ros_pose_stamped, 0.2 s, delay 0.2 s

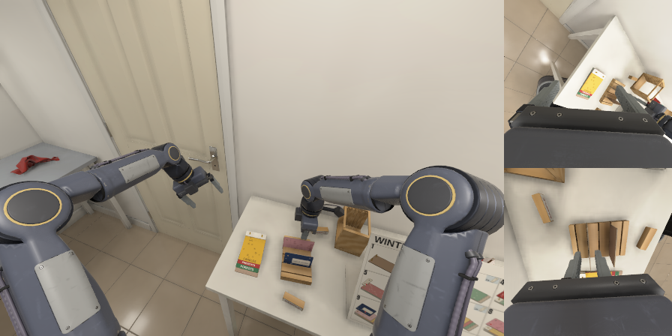R 490 -192 144, 0 0 -100, -98 18 0, 26. L 573 169 242, 11 -41 -91, 24 -87 42, 108. Base. Camera 61 0 774, 79 0 -61, 0 -100 0
right_pose: {position: {x: 0.4896, y: -0.1922, z: 0.1438}, orientation: {x: -0.639, y: 0.769, z: -0.001, w: 0.000}}
right_gripper: {position: 0.0258}
left_pose: {position: {x: 0.5729, y: 0.1693, z: 0.2421}, orientation: {x: 0.967, y: 0.129, z: 0.030, w: 0.215}}
left_gripper: {position: 0.1083}
base: {forward: 0.0000, left: 0.0000, turn_left: 0.000}

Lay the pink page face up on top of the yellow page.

right_pose: {position: {x: 0.4905, y: -0.1920, z: 0.1307}, orientation: {x: -0.636, y: 0.772, z: -0.002, w: 0.000}}
left_pose: {position: {x: 0.5724, y: 0.1693, z: 0.2425}, orientation: {x: 0.967, y: 0.129, z: 0.030, w: 0.216}}
base: {forward: 0.0000, left: -0.0001, turn_left: 0.000}
